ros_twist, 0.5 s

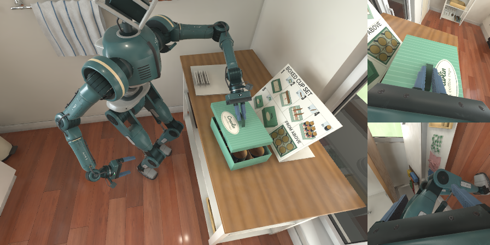R 105 -315 608, 40 77 -50, -17 -47 -86, 110. L 587 38 934, 50 -59 -63, -76 -65 1, 15. Base. Camera 604 -595 1616, -29 55 -78, 89 46 0

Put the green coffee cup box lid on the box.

right_twist: {linear: {x: 0.000, y: 0.000, z: 0.000}, angular: {x: 0.00, y: 0.00, z: 0.00}}
right_gripper: {position: 0.110}
left_twist: {linear: {x: 0.035, y: -0.067, z: -0.006}, angular: {x: -0.01, y: 0.00, z: 0.03}}
left_gripper: {position: 0.007}
cmd_vel: {linear: {x: 0.000, y: 0.000}, angular: {z: 0.000}}
